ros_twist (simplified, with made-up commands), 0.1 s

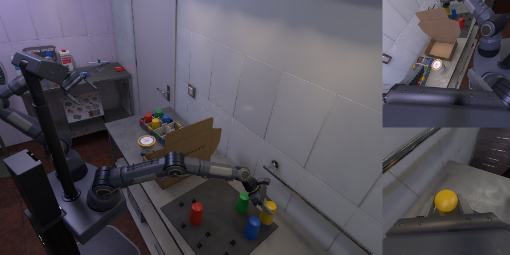R 490 -842 1050, 18 -74 -64, -97 -23 0, 53. L 257 173 1370, 32 -68 -66, -92 -5 -40, 110. Base. Camera -342 -935 1982, 68 47 -57, 60 -80 6

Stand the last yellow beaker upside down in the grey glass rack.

right_twist: {linear: {x: 0.062, y: 0.130, z: 0.202}, angular: {x: 0.01, y: 0.01, z: -0.04}}
right_gripper: {position: 0.050}
left_twist: {linear: {x: 0.000, y: 0.000, z: 0.000}, angular: {x: 0.00, y: 0.00, z: 0.00}}
left_gripper: {position: 0.110}
cmd_vel: {linear: {x: 0.000, y: 0.000}, angular: {z: 0.00}}
